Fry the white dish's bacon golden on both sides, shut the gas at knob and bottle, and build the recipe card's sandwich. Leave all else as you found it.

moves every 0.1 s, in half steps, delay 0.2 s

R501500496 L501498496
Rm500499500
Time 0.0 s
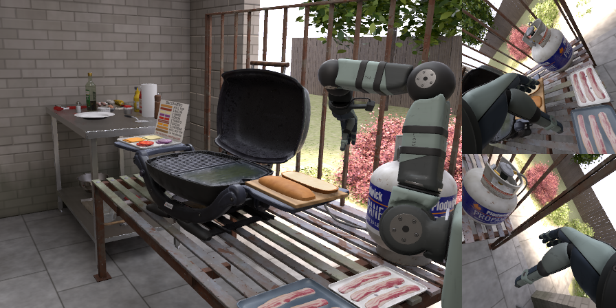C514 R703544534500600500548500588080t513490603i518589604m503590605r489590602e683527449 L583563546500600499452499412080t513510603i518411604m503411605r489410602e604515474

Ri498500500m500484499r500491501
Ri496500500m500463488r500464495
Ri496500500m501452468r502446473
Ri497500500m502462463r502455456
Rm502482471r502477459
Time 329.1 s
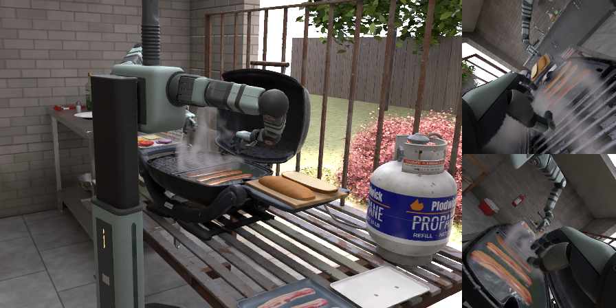C514 R507597669462582543446442561012t512527604i520551605m505552605r492533555e533540573 L455596747523594474438534571034t513493593i513429593m506464562r491466555e400505754

L544524446510500509500t500491499i500508499m500500498r500500498
L556530434512500510500t500499499i500500499m499500500r500501500
L559530427512500510500m500500501
L559530427512500510500r500500501
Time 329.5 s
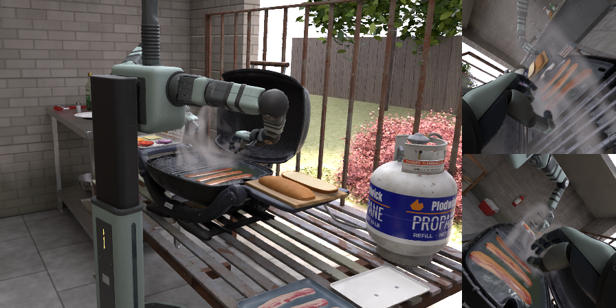C514 R507597670462582543446443562012t512527604i520551605m505552605r492533555e533540573 L463602736517597481436526573026t513487592i513434592m505464561r491466554e412503751

L559532427514500512500
L559532427514500512500
L559532427514500510500
L557532430512498510500
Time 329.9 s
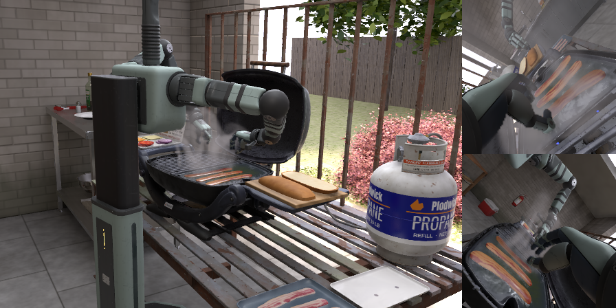C514 R507597670462582543446442561012t512527604i520551605m505552605r492533555e533540573 L475608723509599489435514575031t513491591i513430591m506464563r491466555e430503743

L552540434512498510500
L542544446509500507500
L523546468505500503500
L507540491
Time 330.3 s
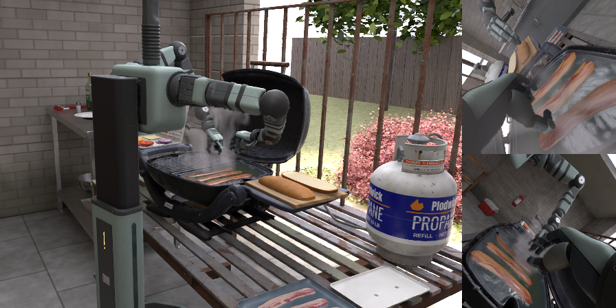C514 R507597670462582543446442561012t512527604i520551605m505552605r492533555e533540573 L487617708501600498434502575031t513491591i513430591m506464563r491466555e445507732

L498524500
hold
hold
hold
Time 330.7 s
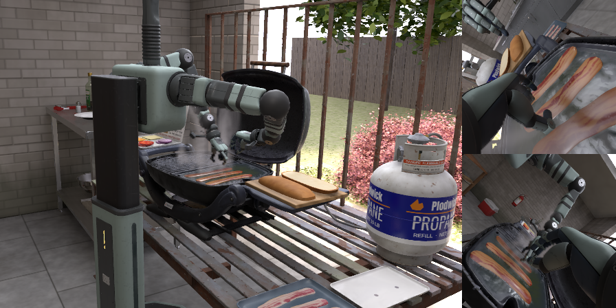C514 R507597670462582543446443562012t512527604i520551605m505552605r492533555e533540573 L489624706500600500434500575031t513491591i513430591m506464563r491466555e448512732

hold
hold
L497498505
R496498503 L495500505
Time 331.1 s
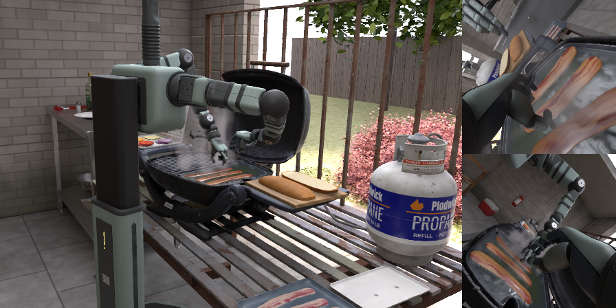C514 R507597670462582543446442561012t512527604i520551605m505552605r492533555e533540573 L489624706500600500434500575031t513491591i513430591m506464563r491466555e448512732

hold
R496498501
L498498500
hold
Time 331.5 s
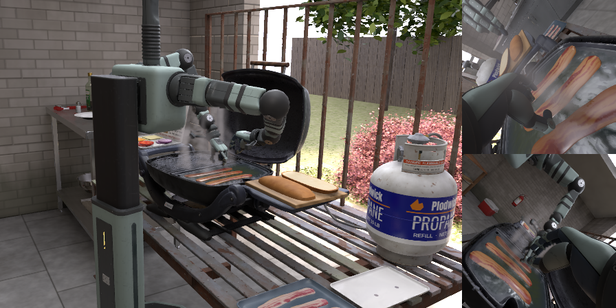C514 R507597670462582543446442561012t512527604i520551605m505552605r492533555e533540574 L489624707500600500434500575031t513491591i513430591m506464563r491466555e448512732

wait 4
L498516498502502500500
L497534496502504500500
L499542496500504500500
L500542498500504500500
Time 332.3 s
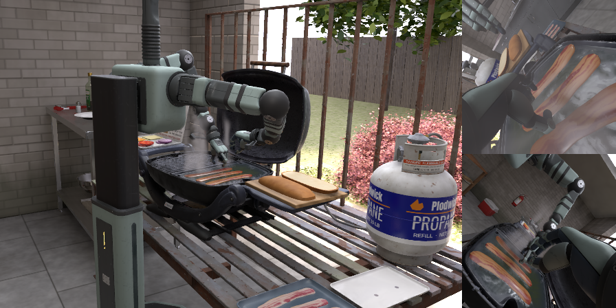C514 R507597670462582543446442561012t512527604i520551605m505552605r492533555e533540574 L489628706500600500435500576031t513491591i513430591m506464563r491466555e449515732

L498534498
L496524499
hold
hold
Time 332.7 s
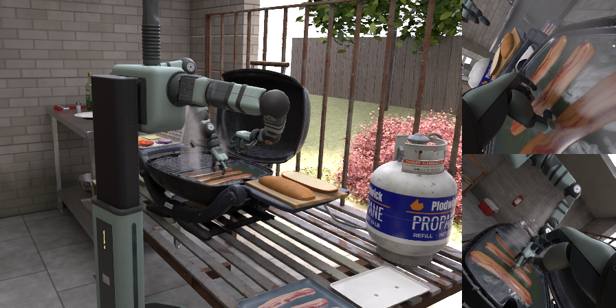C514 R507597670462582543446442561012t512527604i520551605m505552605r492533555e533540574 L489635706500600500436500577031t513491591i513430591m506464563r491466555e450523733

hold
L498502500
L498506500
L498508500
L498508500
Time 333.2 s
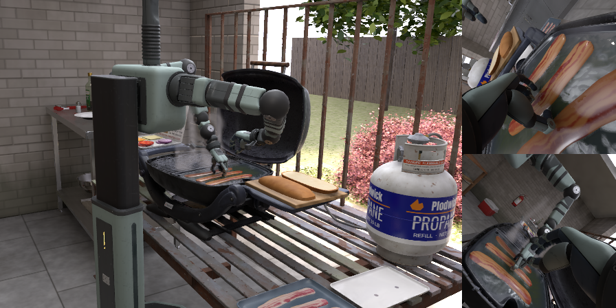C514 R507597670462582543446442561012t512527604i520551605m505552605r492533555e533540573 L489636706500600500436500577031t513491591i513430591m506464563r491466555e451524733

L496498501
hold
hold
hold
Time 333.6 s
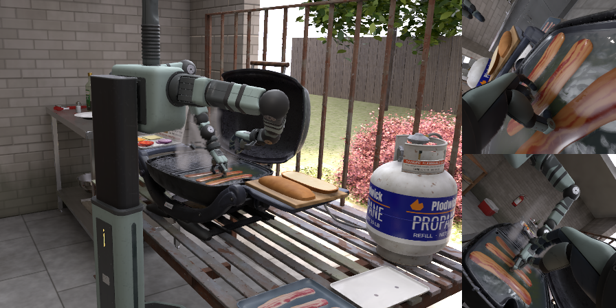C514 R506597670462582543446442561012t512527604i520551605m505552605r492533555e533540574 L489636706500600501436499577031t513491591i513430591m506464563r491466555e451524733

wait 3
L498500500
L498502500
hold
L498502498
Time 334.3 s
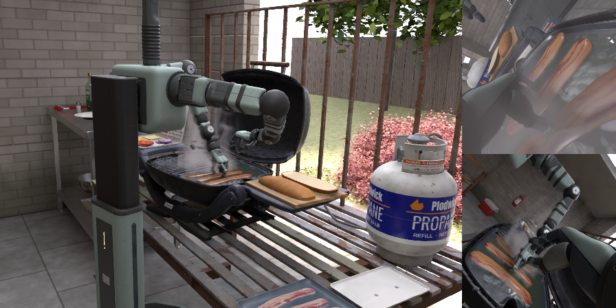C514 R506597670462582543446442561012t512527604i520551605m505552605r492533555e533540574 L489636706500600501436499577031t513491591i513430591m506464563r491466555e451524733

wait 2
Lt500499499i500502500
Lt500496499i500505500
hold
L498500500t501495500i501505501
Lt501496500i501505500
Lt501496500i501505500
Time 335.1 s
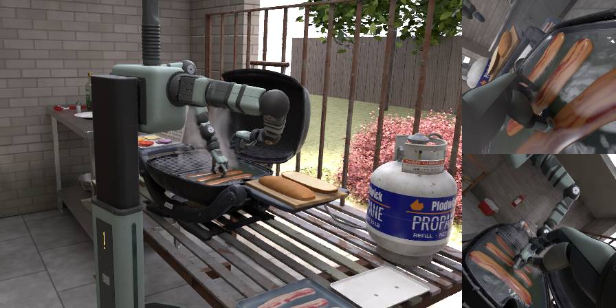C514 R507597670462582543446442561012t512527604i520551605m505552605r492533555e533540574 L489636706500600500436500577026t513488590i513434591m506464563r491466555e451524733

Lt499500500i500501500
Lt500498499i500503499m500500498r500500498
Lm500500497
Lt500496499i500504499r500500497
Lm500500497
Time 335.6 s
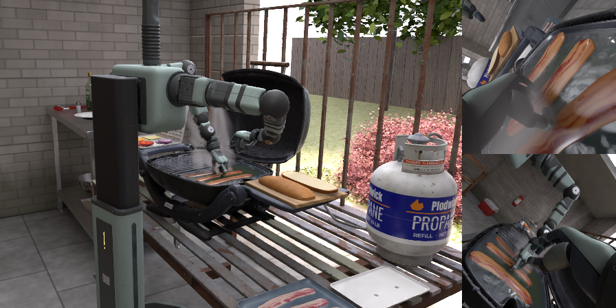C514 R507597670462582543446442561012t512527604i520551605m505552605r492533555e533540574 L489636706500600500436500577023t513486590i514436591m506464561r491466554e451524733

Lm500500497r500500498
Lr500500498
Rt500498500i500503500m500502500 Li500504499m500500497r500500498
Rt500494500i500506500m500506500 L496494501
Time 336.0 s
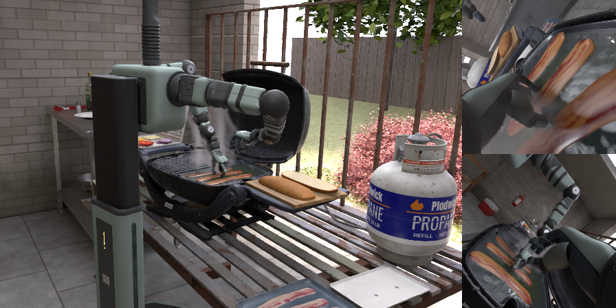C514 R506597670462582543446442561012t512527604i520551605m505552605r492533555e533540574 L489636706500600500436500577022t513485590i514437591m506464558r491466552e451524733

Rt500491500i500509500m500509500 L496484501m500500498r500499498
Rt500489500i500511500m500511500 L498476498
Rt500489500i500511500m500511500 L497472496498500498500
L498468500493500493500t501496500i501505500m500499499r500499499
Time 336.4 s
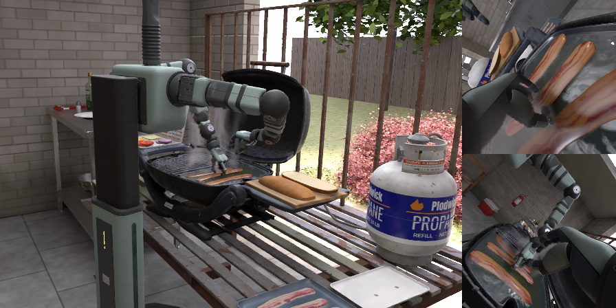C514 R507597670462582543446442561031t512517604i520561605m505562605r492533555e533540574 L489633706500600500436500577021t513484590i514438591m506464555r491465549e450521733

L496468503486500488500
L495476505481500483500
L495482505474500478500
L496484503472500476500t500495499i500505499
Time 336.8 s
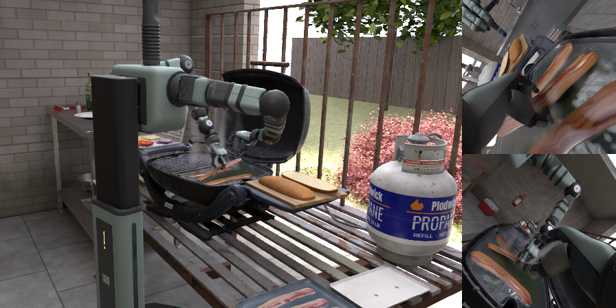C514 R507597670462582543446442561043t512512604i520567605m505567605r492533555e533540574 L489627706508599491437512576021t514484591i514439592m506463554r491464548e446520737

L496486503474498476500
L496486503474498476500
R496500501 L496484503472500476500
R482506515 L496484503472500476500
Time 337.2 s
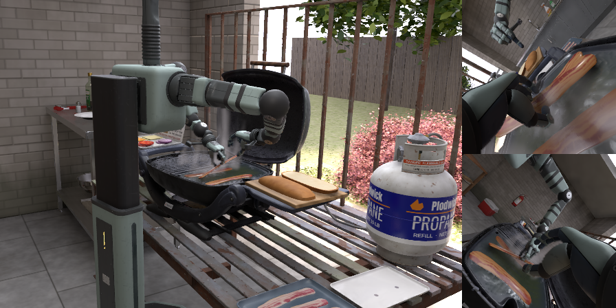C514 R507597670462582543446442561043t512511604i520567605m505567605r492533555e533540573 L490624706525592471440538570020t514484591i514439592m506463554r491464548e437529746

R467514534 L494486503472500476500
R450520553 L496488503472500476500
R440526565 L497488505472498476500
R434528568 L496488503474498476500
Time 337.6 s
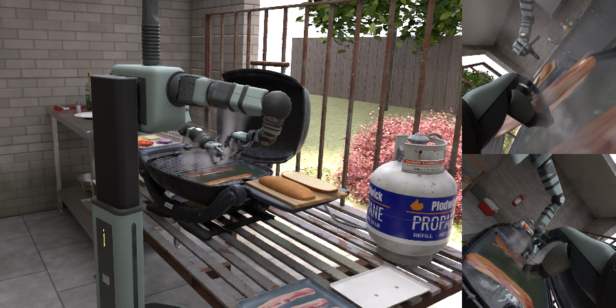C514 R499600679462582543446442561043t512511604i520567605m505567605r492533555e537542581 L490620706542576451450565558019t514483591i514440592m506463554r491464548e429542751

R438526563 L496488501476500478500
R450520551 L496490501479500481500
R465514534e506526546 L496492501484500487500e475550494
R481508517 Le483528497
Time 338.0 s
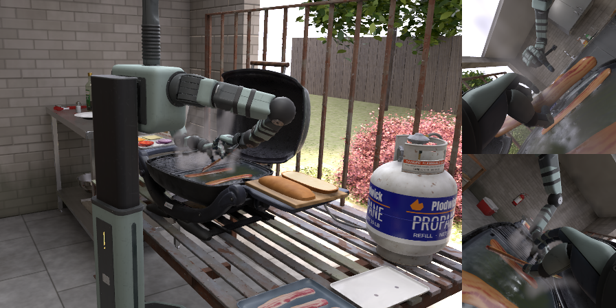C514 R488605691462582543446443561043t512511604i520567605m505567605r492533555e542548597 L490618706552561440460579546019t514483591i514440592m506463554r491464548e423557751

hold
hold
hold
hold
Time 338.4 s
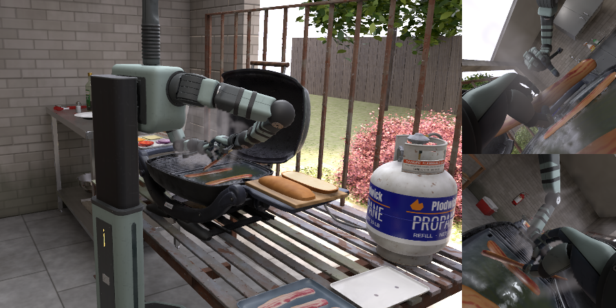C514 R486607693462582543446443561043t512511604i520567605m505567605r492533555e542550600 L490617706554557438462582543019t514483591i514440592m506463554r491464548e421560751

hold
L498498498
R498498498
L497498496
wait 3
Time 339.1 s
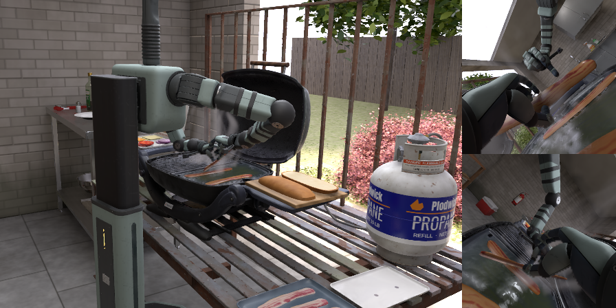C514 R486606693462582543446443561043t512511604i520567605m505567605r492533555e542550600 L490617706554557438462582543019t514483591i514440592m506463554r491464548e421559751

R493512505
R488524512
R484528515
R484528515
R484526513
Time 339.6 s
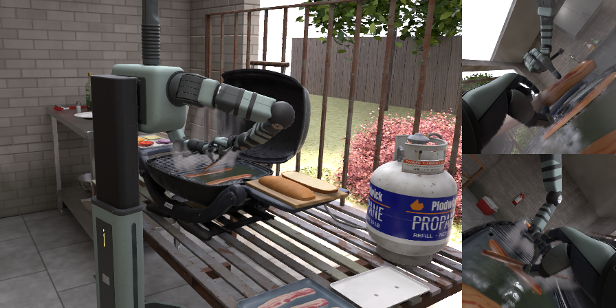C514 R485610695462582543446443561043t512511604i520567605m505567605r492533555e542553604 L490617706554557438462582543019t514483591i514440592m506463554r491464548e421559751

R486524511
R491514506
hold
hold
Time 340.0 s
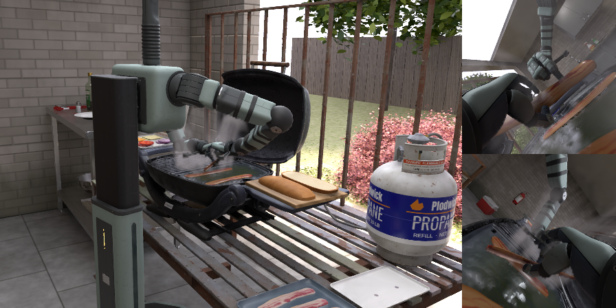C514 R482615698462582543446443561043t512511604i520567605m505567605r492533555e541557608 L490617706554557438462582543019t514483591i514440592m506463554r491464548e421559751

hold
hold
hold
R500500498
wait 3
R498498500t501504500i500497500m500496500
Rt501506500i500495500m500495500
R496496501m500495500 Lt500495499i501505498
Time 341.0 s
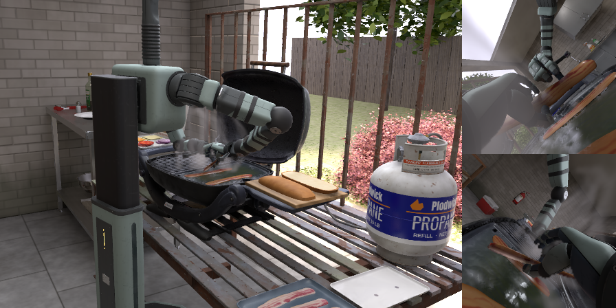C514 R482616698462582543446443561041t512513604i520566605m505566605r492533555e541557608 L490617706554557438462582543019t514483591i514440592m506463554r491464548e421559751

Rt500504500i500495500m500495500
R496498501t500504500i500495500m500495500
R496498501i500495500m500495500
Rt500503500i500495500m500495500
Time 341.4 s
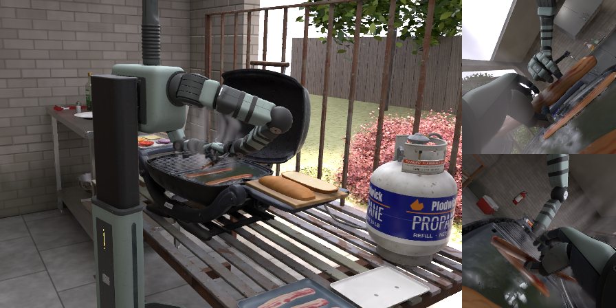C514 R482615698462582543446443562029t513518604i520560605m505560605r492533555e541557608 L490617706554557438462582543019t514483591i514440592m506463554r491464548e421559751

R498496500t500504500i500495500m500495500
R496496501i500495500m500495500
Rt500504500i500495500m500495500
Rt500504500i500495500m500495500
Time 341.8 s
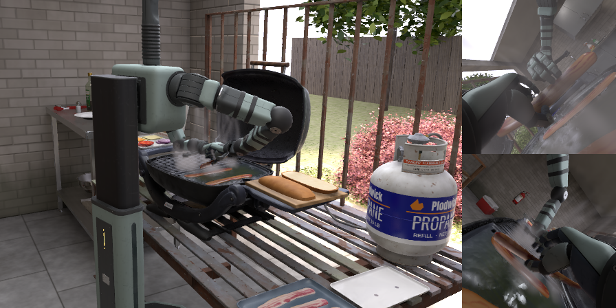C514 R482615698462582543446443562021t513521604i520555605m505554606r492533555e541556608 L490617706554557438462582543019t514483591i514440592m506463554r491464548e421559751

R498498500t500504500i500495500m500495500
Rt500504500i500495500m500494500
Rt499505500i500495500m500494500
Rt499505500i500494500m500494500
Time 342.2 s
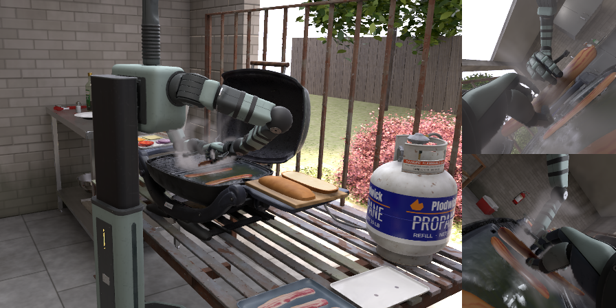C514 R481615698462582543446443561010t513525605i520548605m505548606r492533555e541556609 L490617706554557438462582543019t514483591i514440592m506463554r491464548e421559751

Rt500505500i500494500m500495500
Rt500505500
Rt500503499i499498499m500498499
Rt501508497i498497498m500496497r500500499
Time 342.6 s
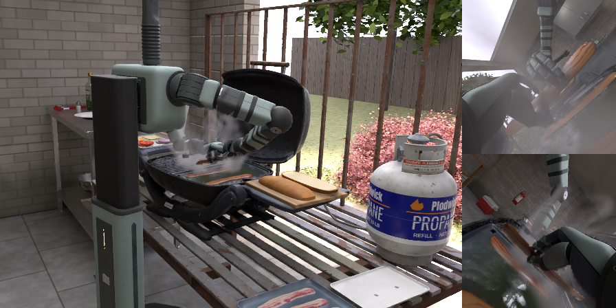C514 R481615698462582543446443561002t513529605i521543606m505543606r492533555e541556609 L490617706554557438462582543019t513483591i514441592m506463554r491464548e421559751

Rt501513495i498495497m500494496r500500497
Rt502515495i499496498m500494496
Rt502516495i499496498m499493497
Rr500500498 Lt500496499i500503500
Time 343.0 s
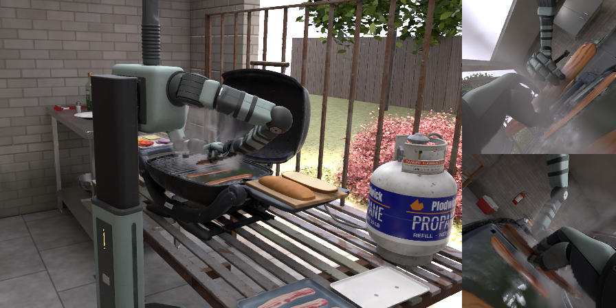C514 R481615698462582543446443562000t512530604i519540605m506541605r492534553e541556609 L490617706554557438462582543013t514480590i515444590m506463554r491464548e421559751

Rr500500498
Rr500500498 Lt501500501i500501502m500501508r500502507
Lt501498501i500503501
Rt501515495r500500498 Lt501497501i501504501
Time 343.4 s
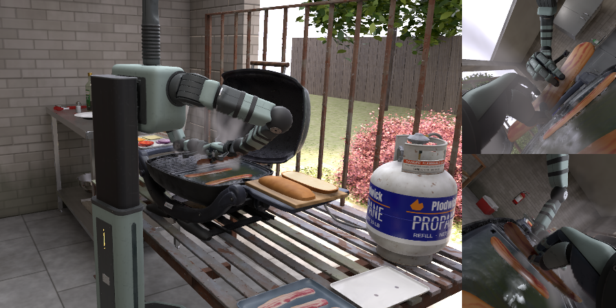C514 R481615698462582543446443562000t512530604i519540605m504541605r492534551e541556609 L490617706554557438462582543010t514477590i515446591m506464558r491466551e421559751

Lt500498500i500503500
Lt499504500i499493500
Rr500501498 Lt499509500i498489499
Lt499512500i499486499
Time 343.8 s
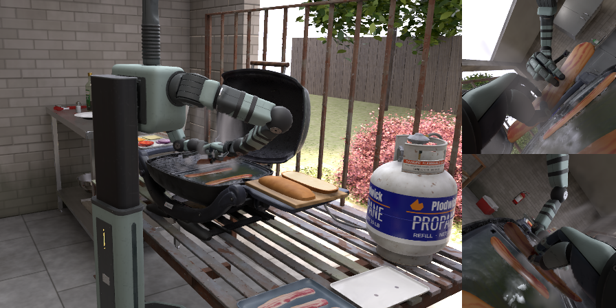C514 R481615698462582543446443561000t512530605i519540605m504541605r492534549e541556609 L490617706554557438462582543009t514477591i515446592m506464562r491466555e421559751

Lt497512501i498487500
Lt499511502i499489502
Rr500501499
Li500497502
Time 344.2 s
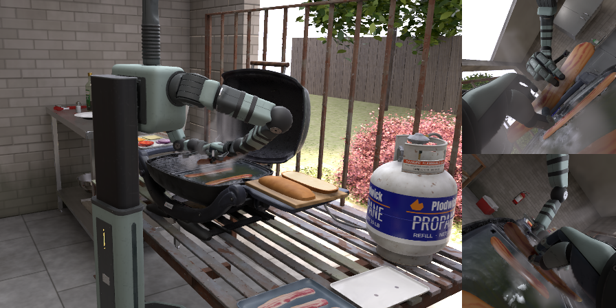C514 R481615698462582543446443562000t512530605i519540605m504541605r492535548e541556609 L490617706554557438462582543031t512491592i513430592m506464562r491466555e421559751

hold
hold
Rt501514495i500497499m500495497r500501500 L486486511
Rt501512495i500498499 L474474525
Rt500511496i500499500m500496498 L466466536505500503500
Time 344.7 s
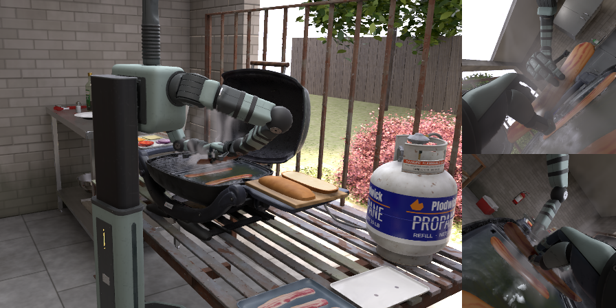C514 R482615698462582543446443561000t512530605i519540605m504541605r492536547e541556609 L489616707554557438462582543034t513493593i513429594m506464562r491466555e420558751

Rt500510497 L462462539507500507500
R496498501493500493500m500497498 L462462541514500512500
R496498503486500488500t500509497 L462466539521500519500
R493498505481500483500t500508497 L464466539526500522500
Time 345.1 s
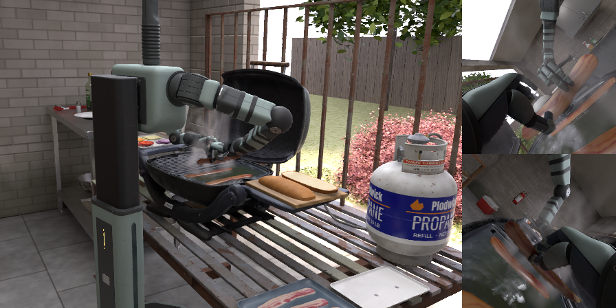C514 R481615698463582543446443562000t512530604i520542605m504541605r492536547e542556609 L483610714552562441459579546034t513493593i513429594m506464562r491466555e415545757

R493498505476500478500 L466468536526500524500
R491498506474500476500 L466470536526500524500
R491498506472500476500i500498499 L466470536526500522500
R491500506471500474500r500500501 L466470536524500522500
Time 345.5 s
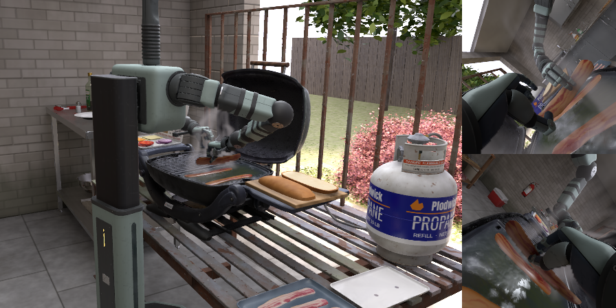C514 R480615700477594526438465570000t512531604i520542605m505542605r492536547e543550617 L474603725538582457446558561034t513493593i513429594m506464562r491466555e413522757

R493502505473500474500t500507498 L467472534524500520500
R493504505474500476500t500508498i499500500e486466575 L474478527519502517500
R495506505472500476500e481468578 L483484517514500512500
R495510505471500474500 L491490508507500507500
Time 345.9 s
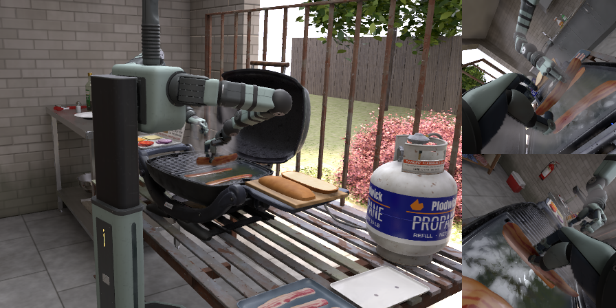C514 R479616700495600506434492575000t512530604i520540605m505542605r492536548e542541633 L467598733525592471439538570034t513493593i513429594m506464562r491466555e413505752

R492514503473500474500 L496496501
R494516503474500476500
R494518501472500476500
R494518501471500474500
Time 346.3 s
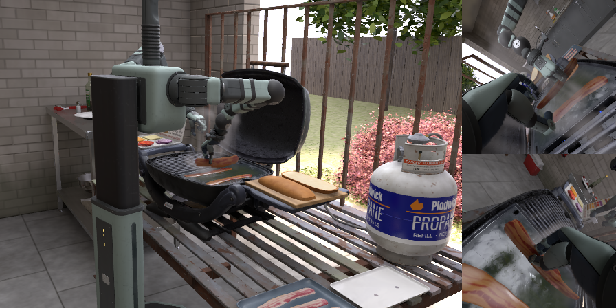C514 R479619701511599488435517574000t512530604i519541605m505542605r492536548e535535650 L465597734523594474438534571034t513493593i513429594m506464562r491466555e413502751

R496520501473498474500e441496573
R496520501474498476500
R496522501474500478500
R496522501478500479500
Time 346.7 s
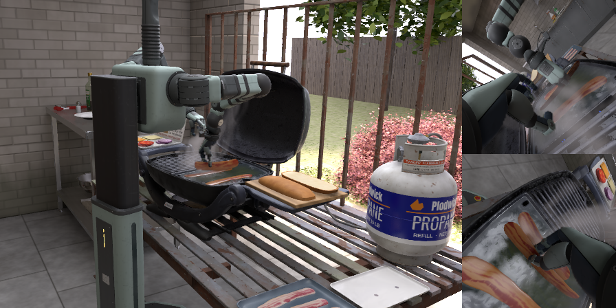C514 R479623701529590467440544567000t512530604i519541605m505542605r492536548e522533666 L465597734523594474438534571034t513493593i513429594m506464562r491466555e413502751

R496524499483500485500
R499524496490500491500
R501520496497500496500
R501512496
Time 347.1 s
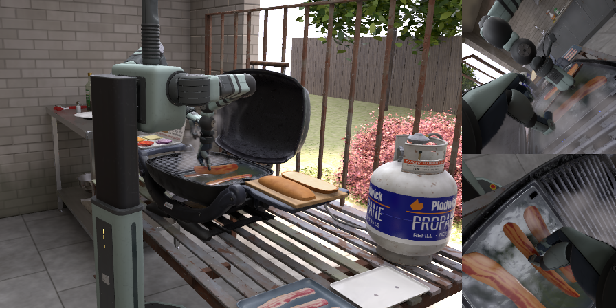C514 R479628701540579454448561559000t512531604i519541605m505542605r492536548e512535675 L465597734523594474438534571034t513493593i513429594m506464562r491466555e413502751

hold
Ri500498499r500499500
hold
hold
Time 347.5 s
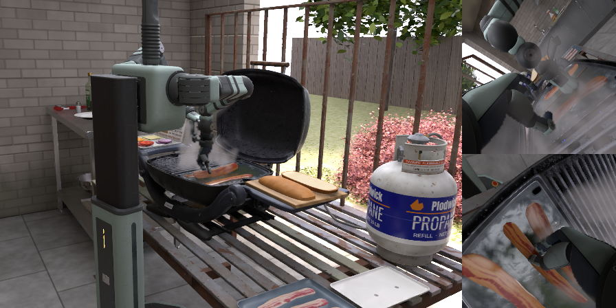C514 R479630701541579454448562559000t512531604i519542605m505542605r492536548e511536675 L465597734523594474438534571034t513493593i513429594m506464562r491466555e413502751

hold
L501498496
hold
L501498496
